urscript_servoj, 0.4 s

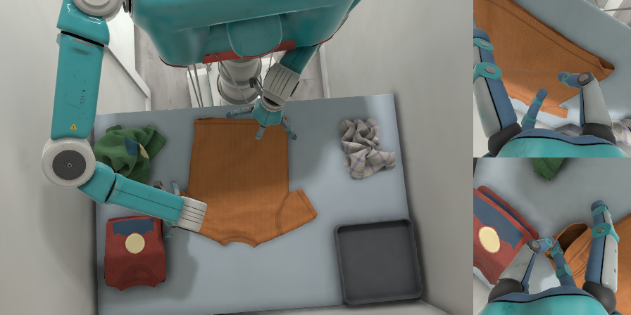R joints 67 39 -95 82 73 -80 -12, 440 -279 839, -10 -36 -93, 25 89 -38, 0, tips 0 -3 123, 76 0 122, 0 3 127, -75 0 122. L joints -8 -4 -48 121 -11 -97 13, 258 13 876, 29 -23 -93, -83 42 -36, 28, tips 0 21 123, 96 0 109, 0 -21 123, -96 0 108. Torso joints 552. Base. Camera 465 -92 1932, -13 2 -99, 17 99 0
servoj([1.1714, 0.6761, -1.6644, 1.4238, 1.2797, -1.3979, -0.2097]) # right
rq_move(255) # right
set_thumb([0.000, -0.003, 0.123]) # right
set_index([0.076, 0.000, 0.122]) # right
set_middle([0.000, 0.003, 0.127]) # right
set_ring([-0.075, 0.000, 0.122]) # right
servoj([-0.1396, -0.0712, -0.8430, 2.1199, -0.1885, -1.6948, 0.2282]) # left
rq_move(198) # left
set_thumb([0.000, 0.021, 0.123]) # left
set_index([0.096, 0.000, 0.109]) # left
set_middle([0.000, -0.021, 0.123]) # left
set_ring([-0.096, 0.000, 0.108]) # left
set_torso([0.552])
set_base([0.000, 0.000, 0.0000])

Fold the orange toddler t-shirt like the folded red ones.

servoj([1.1884, 0.5887, -1.6523, 1.3072, 1.2867, -1.4021, -0.2923]) # right
set_thumb([0.000, 0.030, 0.091]) # right
set_middle([0.000, -0.048, 0.068]) # right
servoj([-0.1457, -0.0705, -0.8124, 2.1302, -0.1977, -1.6983, 0.2467]) # left
rq_move(197) # left
set_thumb([0.000, 0.021, 0.124]) # left
set_index([0.096, 0.000, 0.108]) # left
set_middle([0.000, -0.020, 0.123]) # left
set_base([-0.006, 0.003, -0.0597])
